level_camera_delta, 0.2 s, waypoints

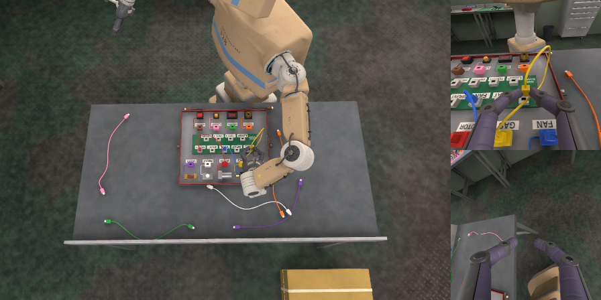R -471 1155 954, -49 80 -34, 5 41 91, 27, tips 0 -22 146, 0 22 147. L 108 1362 494, -1 51 86, 100 1 1, 8, tips 0 13 146, 0 -12 146. Base. Camera 1437, 0 94 34, 100 0 0

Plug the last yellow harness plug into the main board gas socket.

R500500500500500500499t500500500i500500500 L501516499500500500492t500488495i500518492 B500500500
